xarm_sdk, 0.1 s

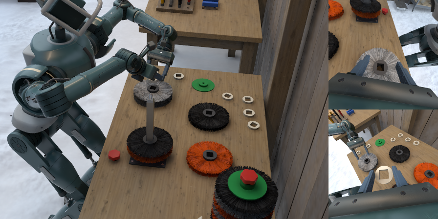R 393 22 1047, 20 71 -67, 96 -28 -1, 48. L 304 277 862, -7 -74 -67, -100 8 1, 74. Base. Camera 849 -1239 1932, -24 75 -62, 94 33 3
right.set_servo_cartesian([392.9, 21.9, 1046.9, -179.2, -47.7, 73.2])
right.set_gripper_position(373)
left.set_servo_cartesian([303.7, 277.3, 862.3, 179.2, -48.2, -94.1])
left.set_gripper_position(572)
base.move(0.0, 0.0, 0.0)

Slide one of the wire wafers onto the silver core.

right.set_servo_cartesian([403.1, -9.1, 1064.9, -179.6, -47.8, 85.8])
right.set_gripper_position(297)
left.set_servo_cartesian([303.8, 277.4, 862.2, 179.2, -48.2, -94.1])
base.move(-0.1, -0.2, 0.0)
